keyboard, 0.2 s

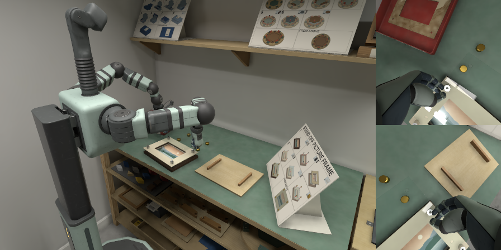R 24 657 1123, -46 70 55, 50 71 -49, 3, tips 13 35 103, 20 53 104, 5 49 105, -8 36 47. L -133 657 1290, 51 70 -49, 46 -71 -54, 3, tips 13 -39 103, 19 -56 105, 5 -52 105, -9 -36 48. Base. Camera 1617, 0 43 90, 100 1 0

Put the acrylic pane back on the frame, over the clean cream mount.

R> a14 f6 s16 x3 L> a13 f6 s15 x3
